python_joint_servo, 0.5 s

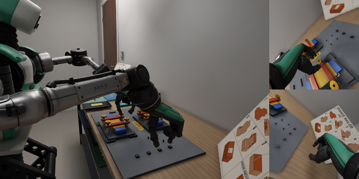R joints 98 93 -88 123 71 -60 35, 465 -361 146, 2 0 -100, 100 1 2, 17, tips 15 24 124, 15 69 126, 6 44 74, -10 40 66, -21 39 60. L joints 106 28 -102 114 56 -73 84, 477 -23 116, 2 0 -100, -98 18 -2, 32, tips 16 -22 124, 22 -70 125, 6 -67 124, -10 -43 58, -22 -41 52. Torso joints 248. Base. Camera 213 -714 400, 40 89 -23, 91 -41 1
right.servo_j([1.707, 1.627, -1.544, 2.149, 1.232, -1.040, 0.610])
right.gripper.move(0.017)
right.move_thumb(0.015, 0.024, 0.124)
right.move_index(0.015, 0.069, 0.126)
right.move_middle(0.006, 0.044, 0.074)
right.move_ring(-0.010, 0.040, 0.066)
right.move_little(-0.021, 0.039, 0.060)
left.servo_j([1.849, 0.483, -1.773, 1.984, 0.976, -1.268, 1.466])
left.gripper.move(0.032)
left.move_thumb(0.016, -0.022, 0.124)
left.move_index(0.022, -0.070, 0.125)
left.move_middle(0.006, -0.067, 0.124)
left.move_ring(-0.010, -0.043, 0.058)
left.move_little(-0.022, -0.041, 0.052)
torso.move(0.248)
base.move(0.000, 0.000, 0.000)

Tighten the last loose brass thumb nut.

right.move_thumb(0.015, 0.025, 0.124)
right.move_index(0.016, 0.068, 0.126)
right.move_ring(-0.010, 0.041, 0.066)
right.move_little(-0.021, 0.039, 0.059)
left.servo_j([1.926, 0.378, -1.722, 2.096, 1.094, -1.594, 1.878])
left.gripper.move(0.035)
left.move_thumb(0.015, -0.021, 0.124)
left.move_index(0.023, -0.072, 0.125)
left.move_middle(0.006, -0.072, 0.125)
left.move_ring(-0.010, -0.039, 0.064)
left.move_little(-0.021, -0.038, 0.058)
